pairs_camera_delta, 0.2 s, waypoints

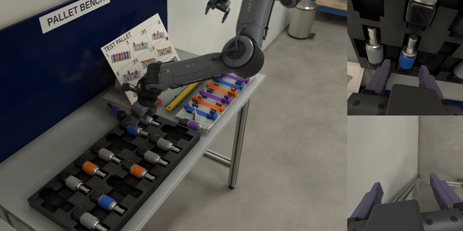R 233 -557 1971, -17 46 87, 87 48 -8, 94. L -133 20 1344, -29 60 74, -54 53 -65, 58. Base. Camera 948, 0 -78 -63

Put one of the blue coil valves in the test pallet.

R: position x=+0 y=+0 z=+0 | L: position x=-5 y=+7 z=+3 rotation rx=-0.4 ry=+0.2 rz=-0.2 | base forward=+0 left=+0 turn_left=+0.0
